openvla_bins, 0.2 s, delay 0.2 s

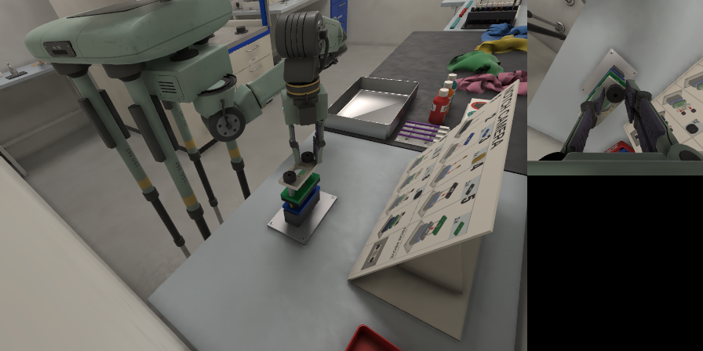R 99 -51 604, 16 75 64, 99 -15 -7, 34. Base. Camera 532, -16 -75 -64

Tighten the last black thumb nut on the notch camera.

128 128 128 119 84 91 71 128 128 128
